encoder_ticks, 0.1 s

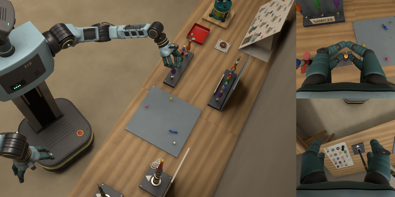R joints 129 33 -111 81 -59 97 134, 500 -172 1132, 0 0 -100, 0 100 0, 112, tips 19 -66 131, 19 66 131, -19 66 131, -19 -66 131. L joints -12 51 48 89 63 -73 68, 442 655 946, 70 11 -71, 16 -99 0, 0, tips 19 8 130, 19 -6 130, -19 -12 131, -19 14 131. Torso joints 665. Base. Camera 966 -86 2239, -32 34 -88, 66 75 5
3518,2427,787,2973,1380,3156,3573,112,19,-66,131,19,66,131,-19,66,131,-19,-66,131,1913,2623,2595,3064,2768,1221,2824,0,19,8,130,19,-6,130,-19,-12,131,-19,14,131,665,0,0,2048

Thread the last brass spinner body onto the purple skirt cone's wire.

3518,2427,787,2973,1380,3156,3573,112,19,-66,131,19,66,131,-19,66,131,-19,-66,131,1913,2623,2595,3064,2769,1220,2825,3,19,13,130,19,-11,130,-19,-13,130,-19,14,130,665,0,0,2048
